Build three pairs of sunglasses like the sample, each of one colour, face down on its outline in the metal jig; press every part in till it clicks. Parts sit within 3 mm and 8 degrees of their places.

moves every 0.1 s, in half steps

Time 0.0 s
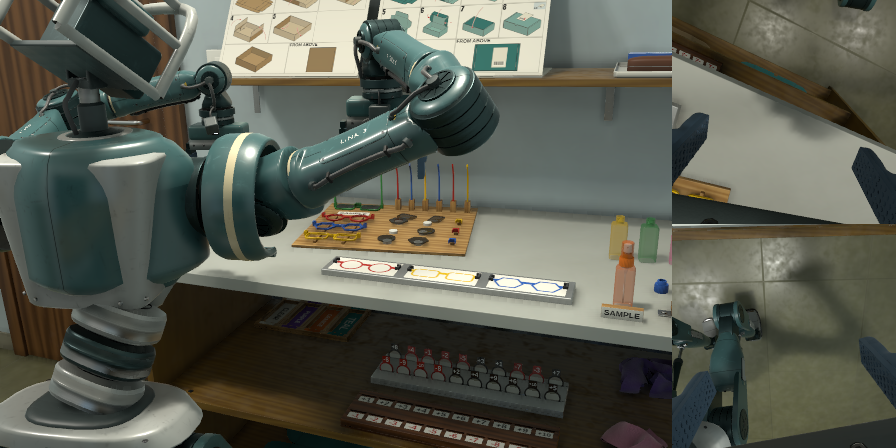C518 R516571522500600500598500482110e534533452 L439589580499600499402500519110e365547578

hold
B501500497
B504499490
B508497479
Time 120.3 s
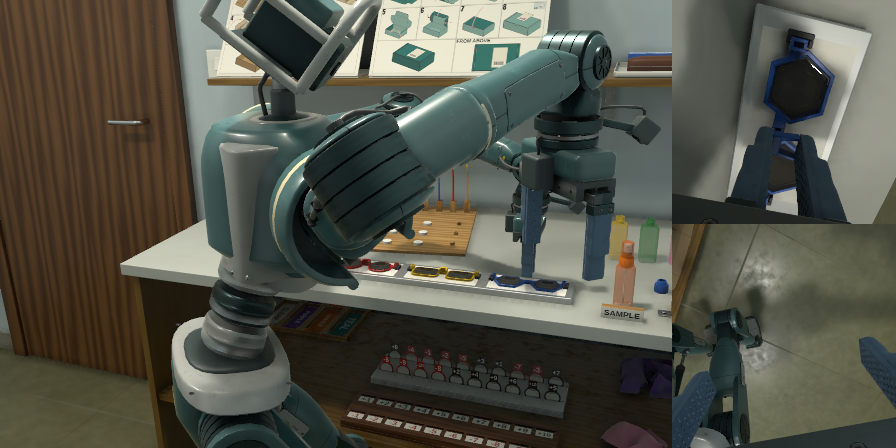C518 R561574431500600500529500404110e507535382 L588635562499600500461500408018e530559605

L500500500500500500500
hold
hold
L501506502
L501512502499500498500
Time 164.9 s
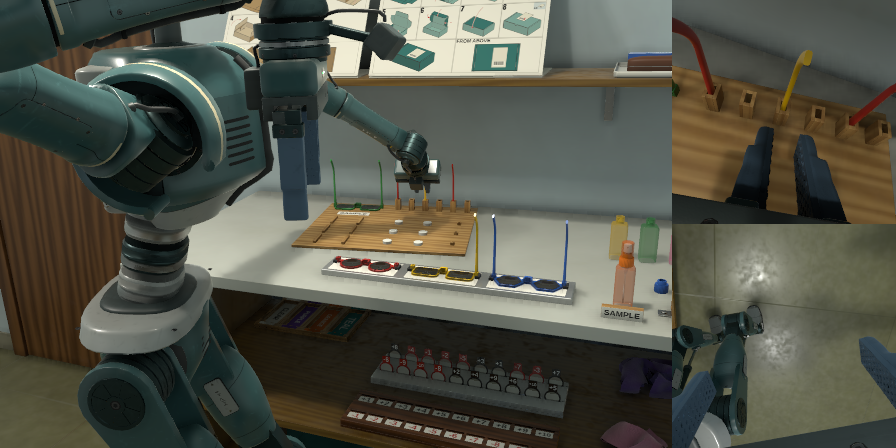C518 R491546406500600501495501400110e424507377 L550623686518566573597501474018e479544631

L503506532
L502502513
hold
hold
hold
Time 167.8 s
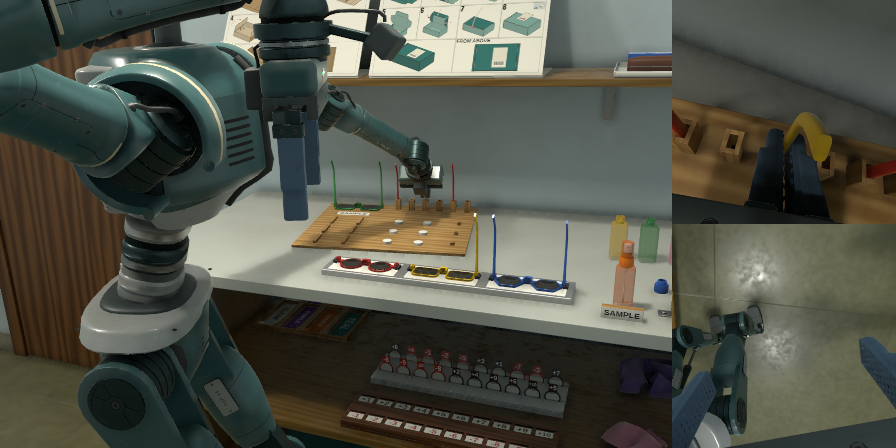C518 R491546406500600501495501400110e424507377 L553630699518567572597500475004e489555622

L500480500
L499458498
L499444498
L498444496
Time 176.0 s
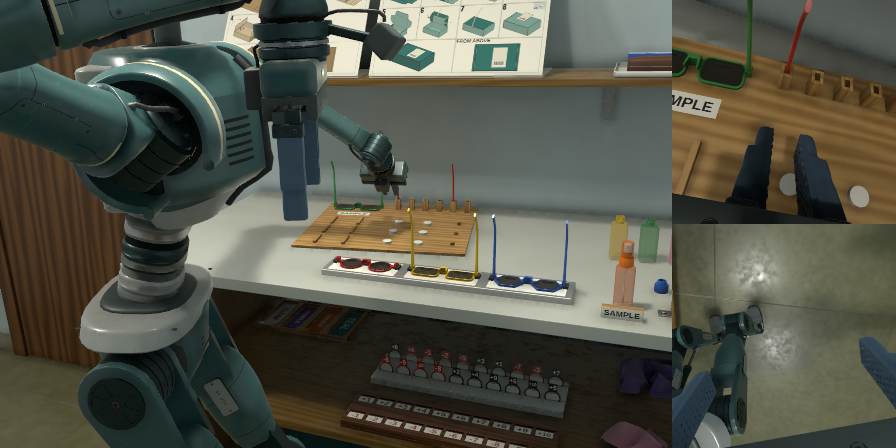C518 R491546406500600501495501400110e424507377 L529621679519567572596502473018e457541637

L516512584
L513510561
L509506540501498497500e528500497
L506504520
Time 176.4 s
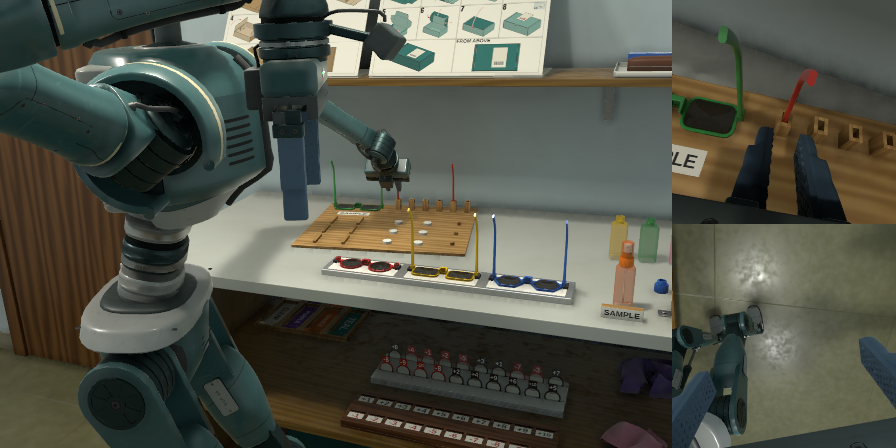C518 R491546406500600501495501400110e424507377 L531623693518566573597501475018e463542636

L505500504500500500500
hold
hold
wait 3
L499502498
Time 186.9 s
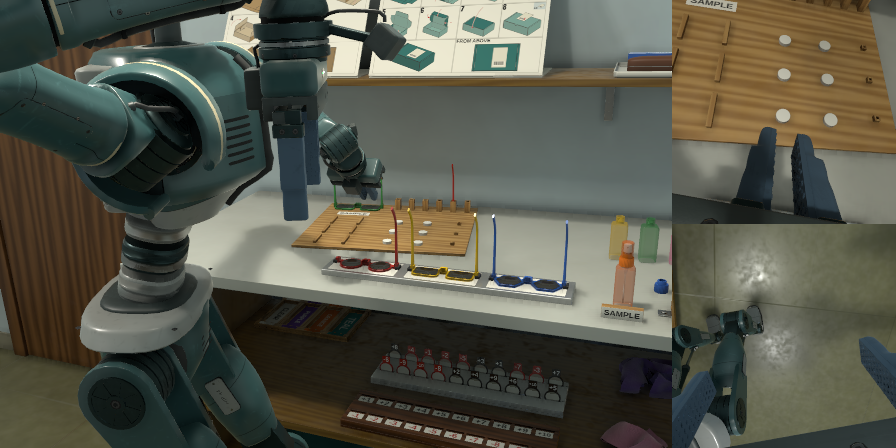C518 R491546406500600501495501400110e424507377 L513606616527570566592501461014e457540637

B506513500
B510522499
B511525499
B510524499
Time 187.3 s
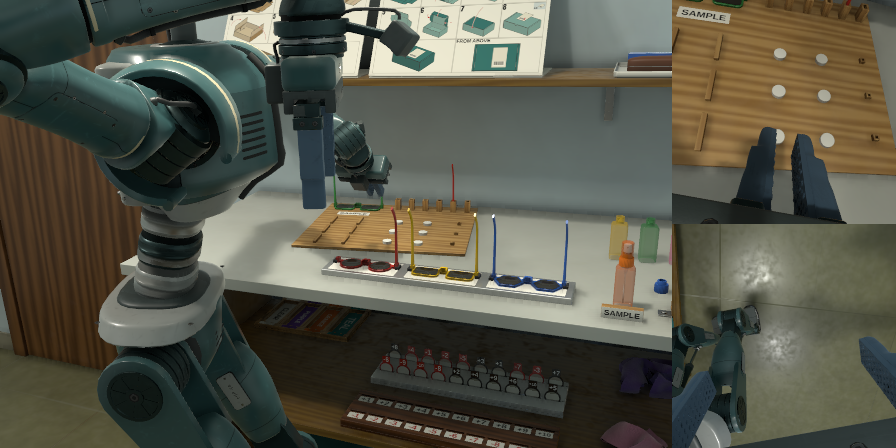C518 R496546415500600500495500400110e427507385 L517606625528570566592501461014e461540645

B507518499
B504509500
hold
hold
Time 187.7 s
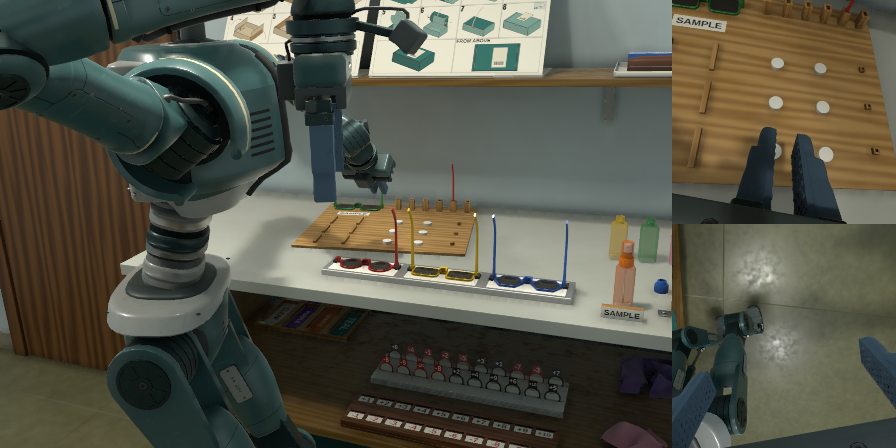C518 R497546418500600500495500400110e430507390 L519606629528570566592501461014e463540650

hold
hold
hold
hold
hold
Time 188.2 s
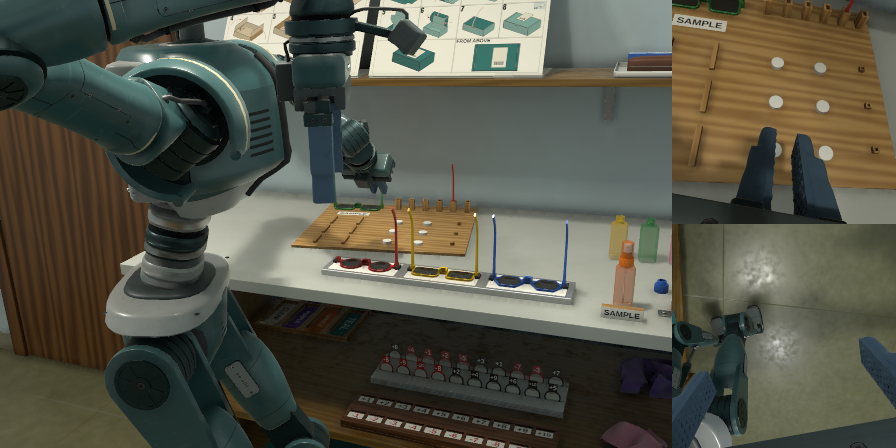C518 R497546418500600501495501400110e430507389 L519606628528570566592501461014e463540649

L515504517500498500504
L533508537
L550512558502496499500
L562514572502494499500
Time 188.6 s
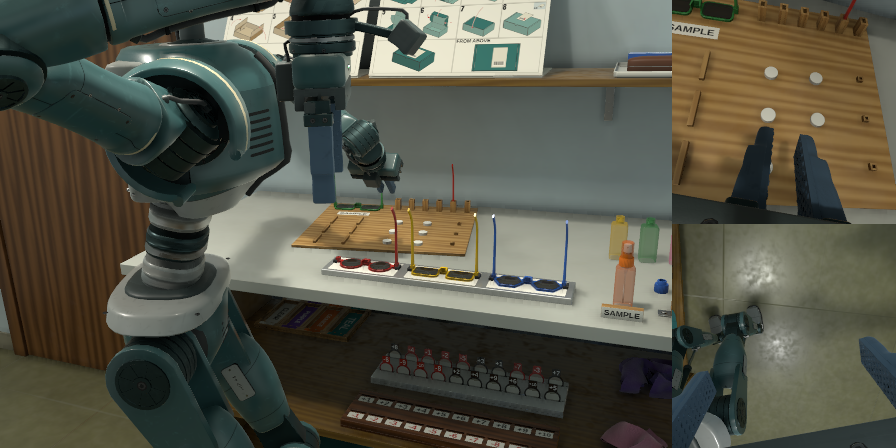C518 R497546418500600501495501400110e430507390 L523607634527570567592501462018e463540650

L570516579502494499500
L570516579502494499500
L570518579502494499500
L569518577502496499500
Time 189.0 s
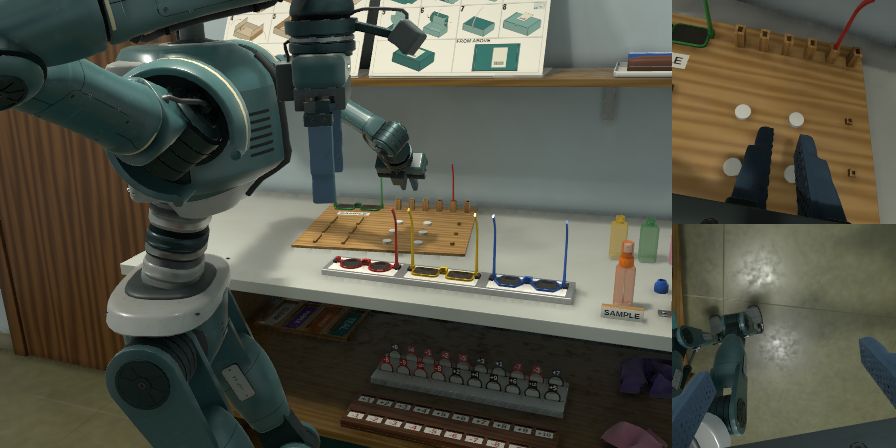C518 R497546418500600501495501400110e430507390 L540612652523568569594501467018e469541648

L571518578502496499500
L570520579502494499500e557502484
L570526579502494499500
L569528577504494498500
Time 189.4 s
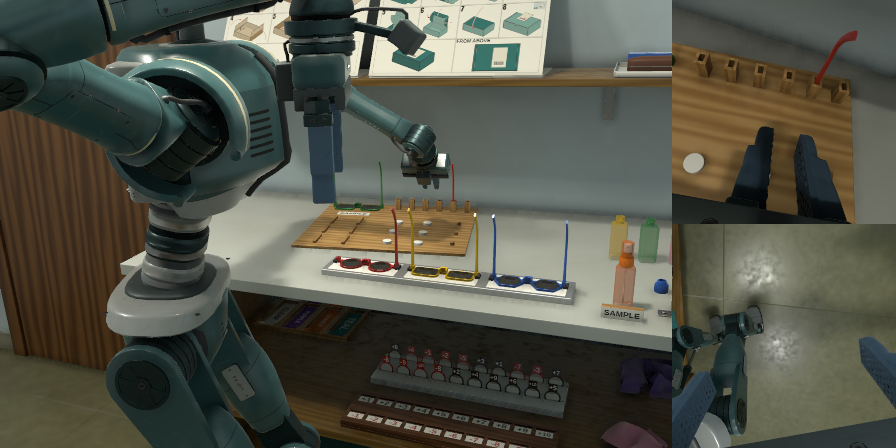C518 R497546418500600501495501400110e430507390 L555616669520567571596501471018e480542645

L562532569
L555528559502496499500
L542522546
L528516528
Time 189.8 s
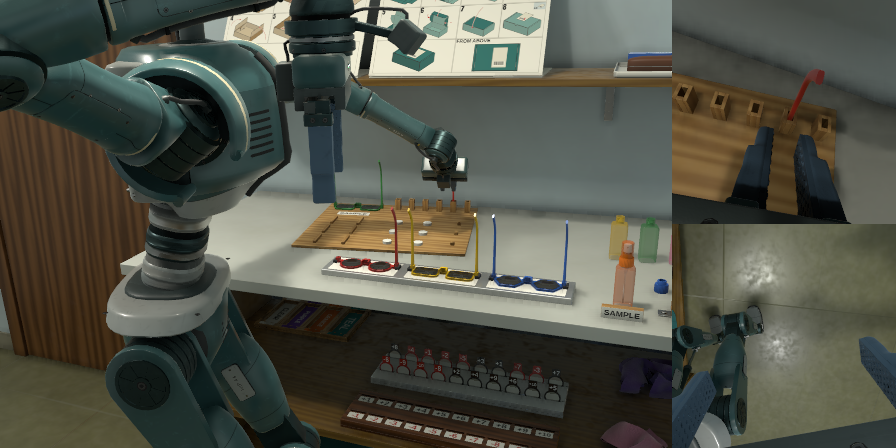C518 R497546418500600501495501400110e430507390 L567622682518566573597501475018e493546639

L514510513
L505504504
hold
hold
hold
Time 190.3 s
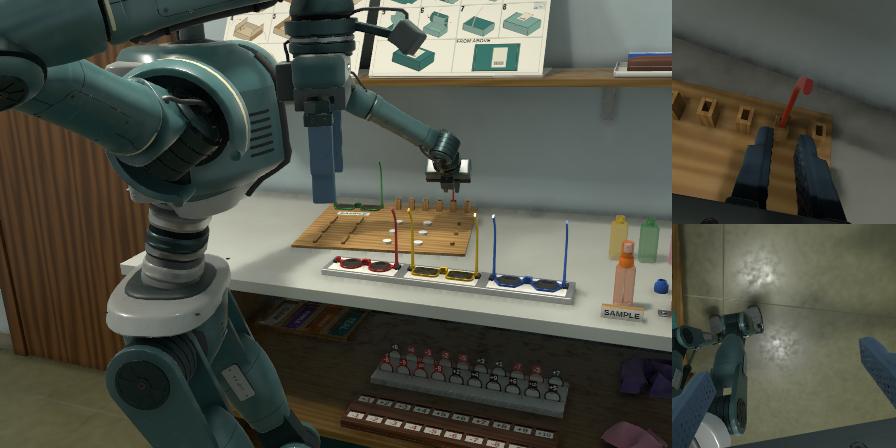C518 R497546418500600501495501400110e430507390 L569623684519566573597501474018e495548637

hold
L503510514
L508520529
L511526535497500499500
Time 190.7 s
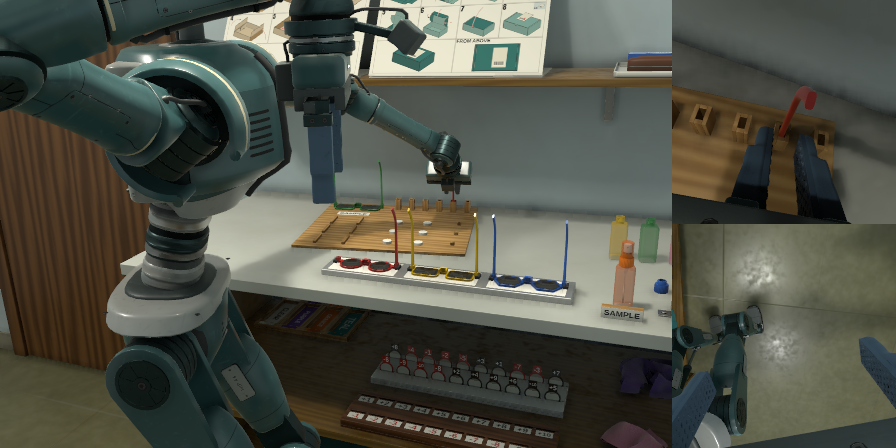C518 R497546418500600501495501400110e430507390 L570626688518566572597501474018e496550636

L509524531
L504520525
L504514516
L503508510
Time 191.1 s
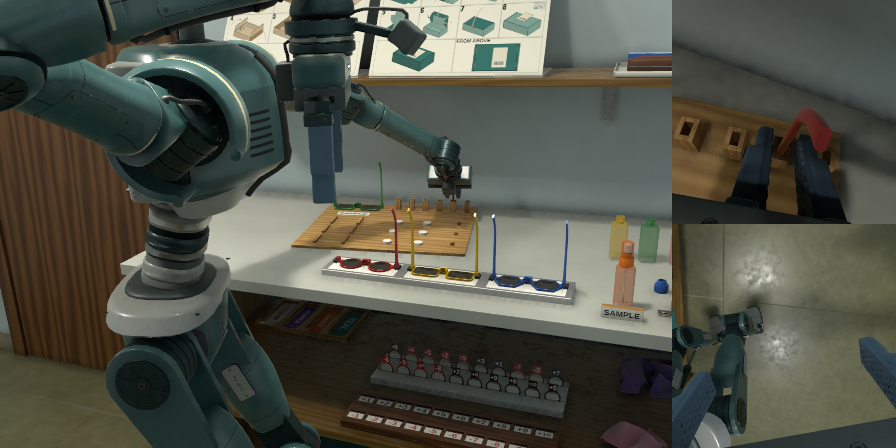C518 R497546418500600501495501400110e430507390 L571630693519567572597500474018e500554632

L503506505
hold
hold
hold
L500498500500500500482
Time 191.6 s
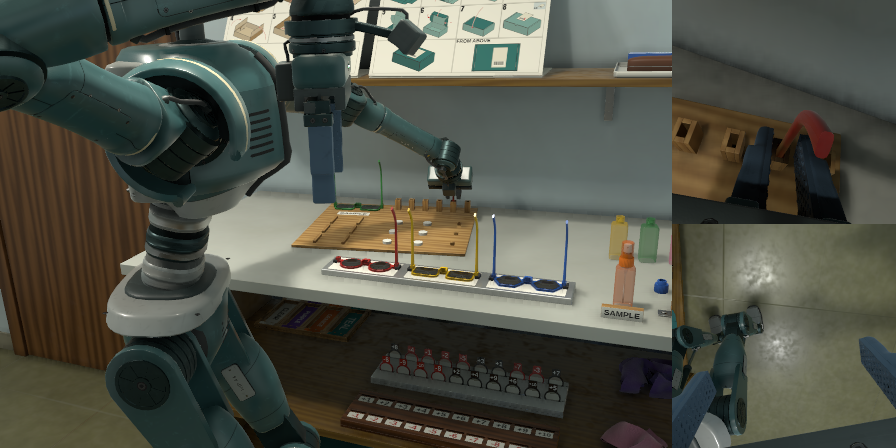C518 R497546418500600501495501400110e430507390 L571631693519567572597500474018e500555631

hold
hold
hold
hold
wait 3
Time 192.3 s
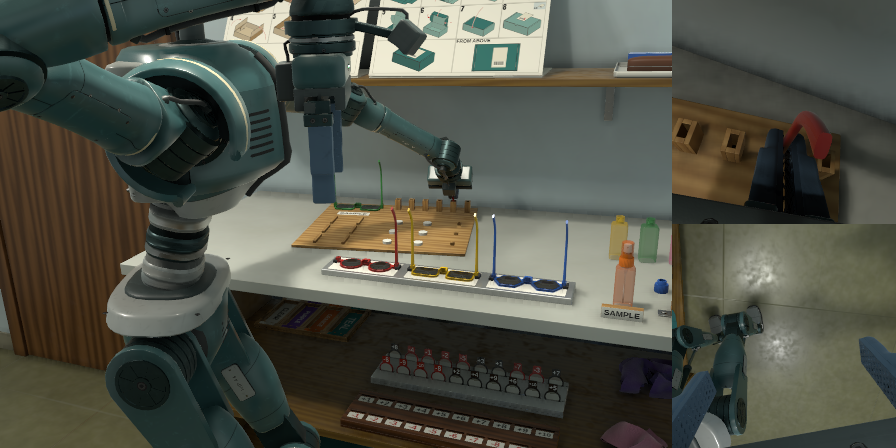C518 R497546418500600501495501400110e430507390 L571630693519567572597500474004e500555631

L500484500
L500466500
L498452501
L499448498
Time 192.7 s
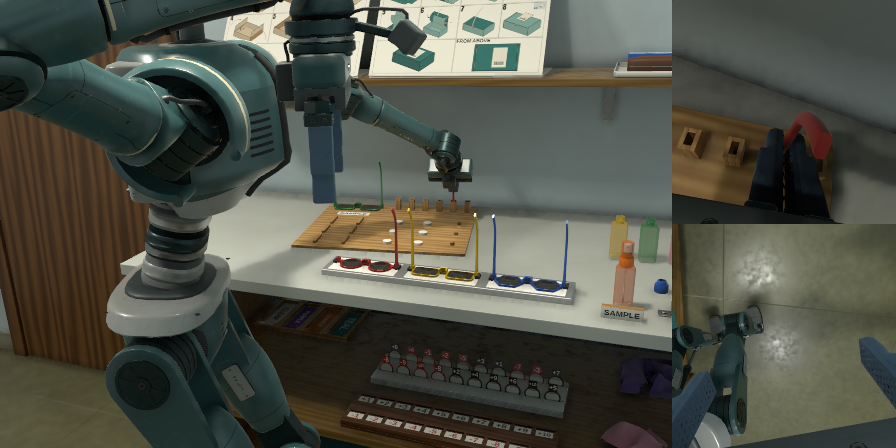C518 R497546418500600501495501400110e430507390 L571626693519567572597500474004e498551634

L496452488
L493460474
L489476456
L485492445e484478513
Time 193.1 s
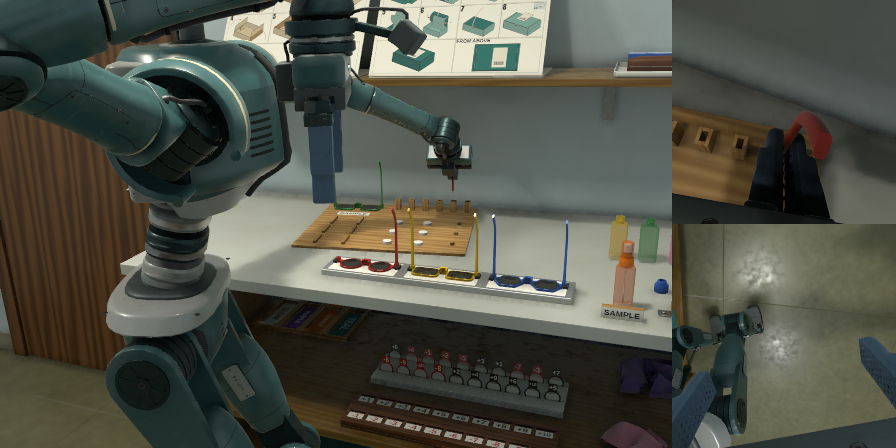C518 R497546418500600501495501400110e430507390 L570616689519567572597500474004e493545639

L487502453e490486507
L492502466
L495502482
L499500494
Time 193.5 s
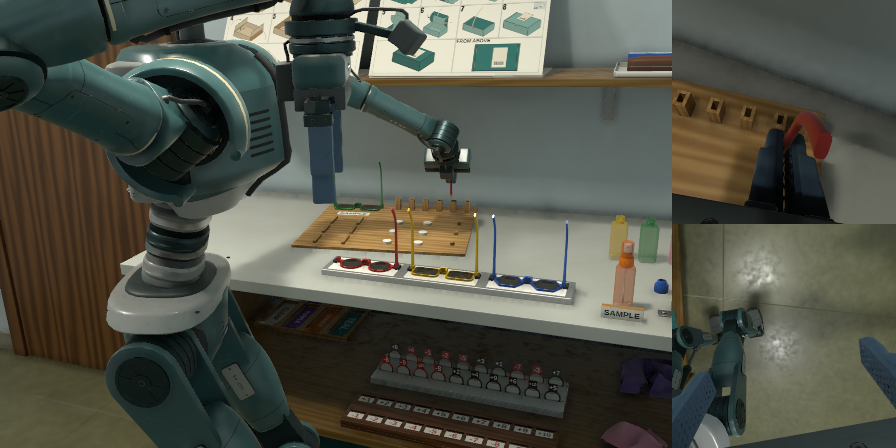C518 R497546418500600501495501400110e430507390 L568616680519567572597500474004e491543640

hold
hold
B496499500
B485497500
B470494500
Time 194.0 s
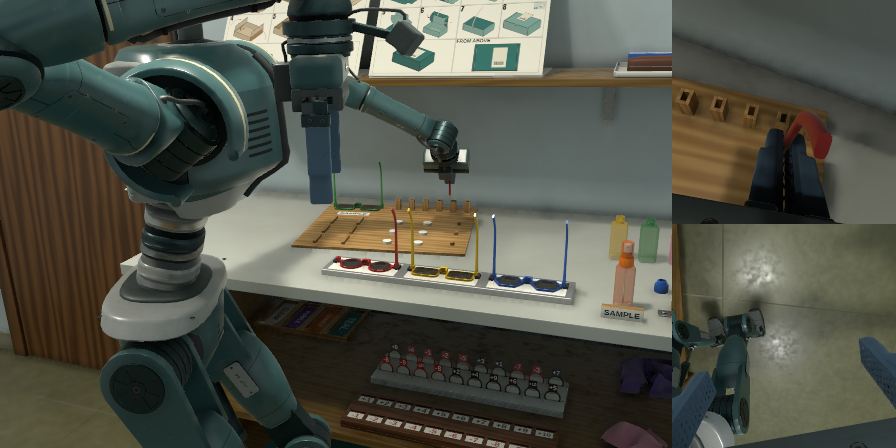C518 R496546418500600500495500400110e427507389 L566616680518567572597501474004e489543639

B456491500
B448490500
B445489500
B450490500
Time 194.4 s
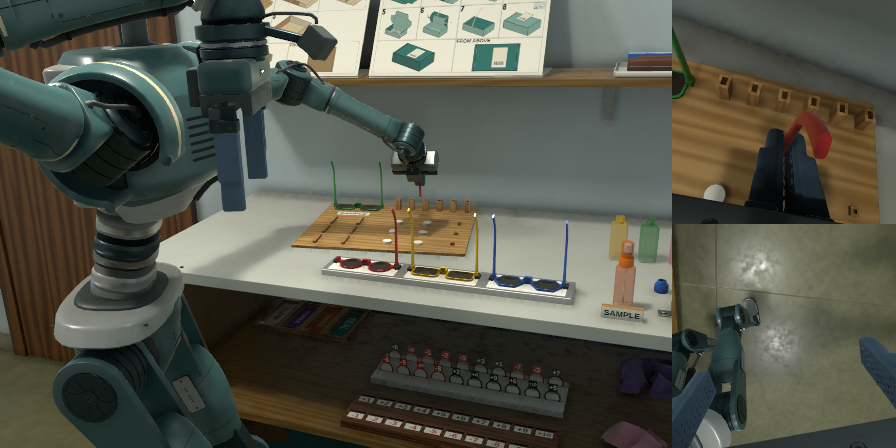C518 R477546415500600501495501400110e406507386 L547616677519567572597500474004e468543636

B459492501
B472495501
B488498500
hold
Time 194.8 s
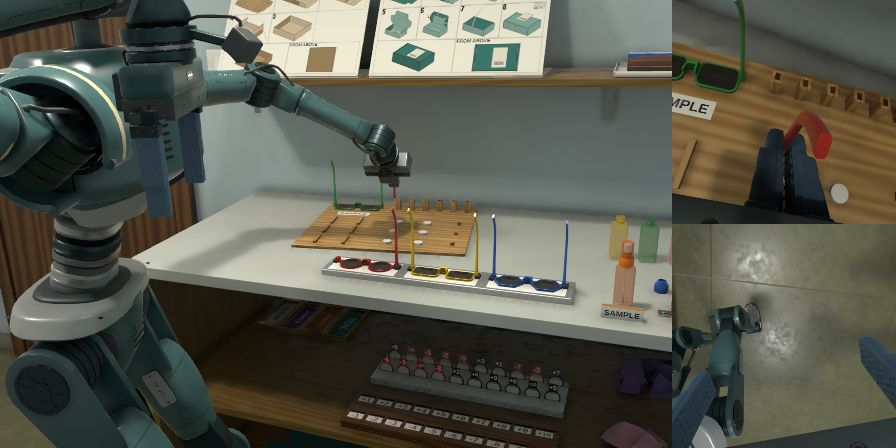C518 R460546412500600501495501400110e393507384 L530615674519567572597500474004e454543634

hold
hold
hold
hold
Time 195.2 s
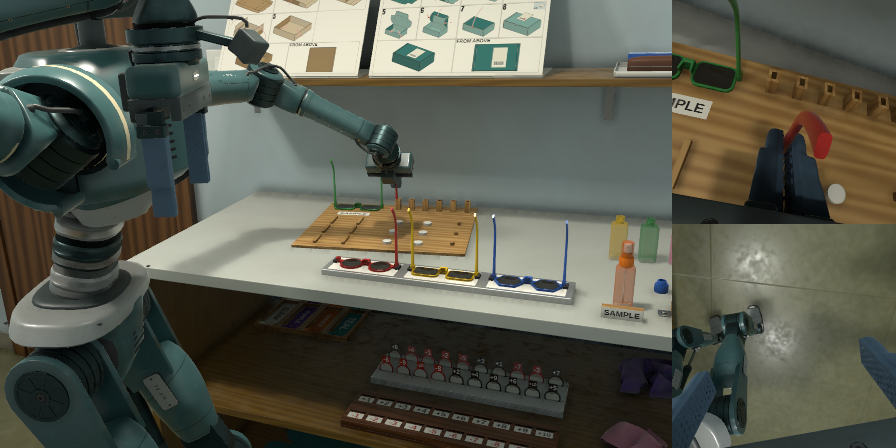C518 R461546412500600501495501400110e394507384 L531616674519567572597500474004e455543634

hold
L486500482
L470500464500502500500
L451498444500504500500
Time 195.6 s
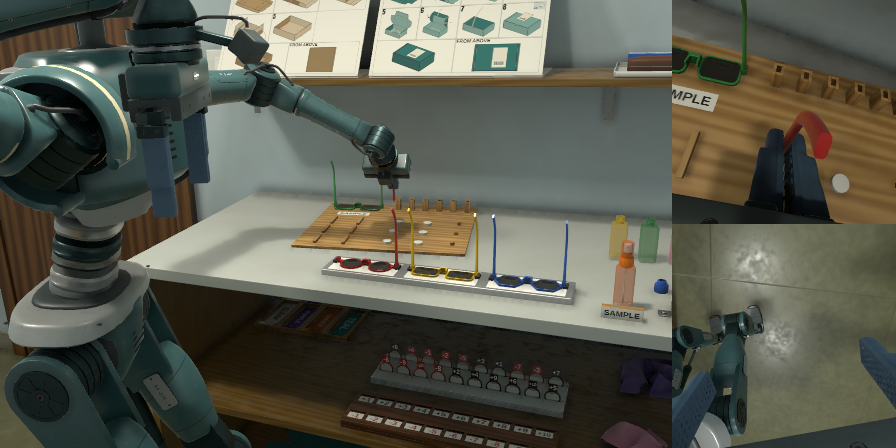C518 R461546412500600501495501400110e394507384 L528616671519567572597500474004e452543636

L439500430498504501500
L435500421498504501500
L434498419498504501500
L432500420498504501500
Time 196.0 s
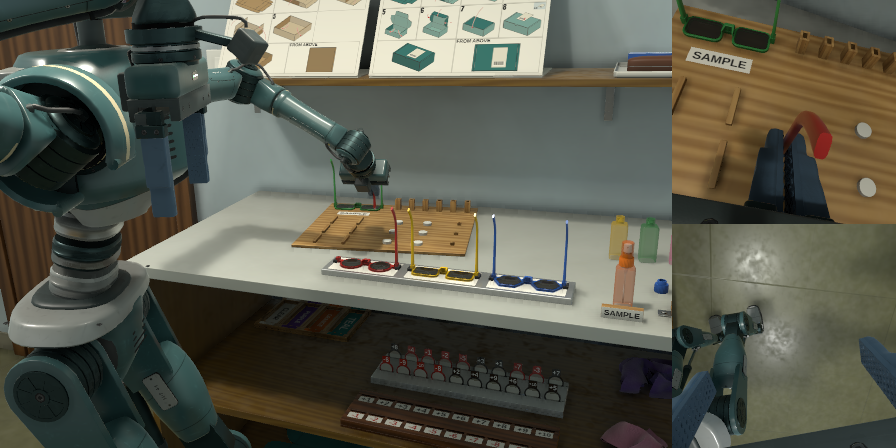C518 R461546412500600501495501400110e394507384 L515615655522568570596500470004e442542640

L432500420498506501500
L432500420
L431500418499504503500
L433502417499504503500
